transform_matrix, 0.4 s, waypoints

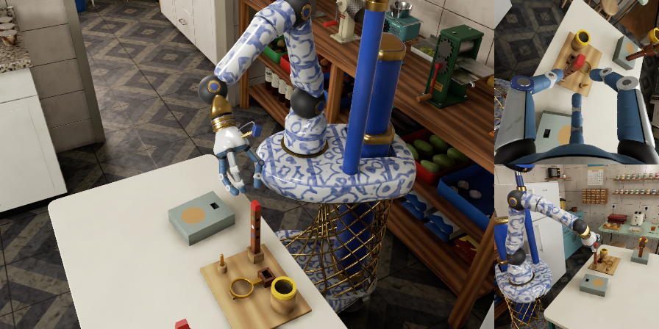R 294 425 217, -26 66 -71, 93 38 1, 47, tips 0 -32 147, 27 16 147, -27 16 147. Base. Camera 355 1331 995, -6 -79 -62, -100 8 0
matrix: -0.277 0.926 -0.258 0.294 0.650 0.378 0.659 0.425 0.707 0.014 -0.707 0.217; gripper: 0.047; thumb: 0.000 -0.032 0.147; index: 0.027 0.016 0.147; middle: -0.027 0.016 0.147
base: 0.000 0.000 0.000

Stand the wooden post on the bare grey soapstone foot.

matrix: -0.276 0.926 -0.256 0.286 0.652 0.376 0.659 0.445 0.707 0.015 -0.707 0.195; gripper: 0.040; thumb: 0.000 -0.028 0.146; index: 0.022 0.013 0.145; middle: -0.022 0.013 0.145
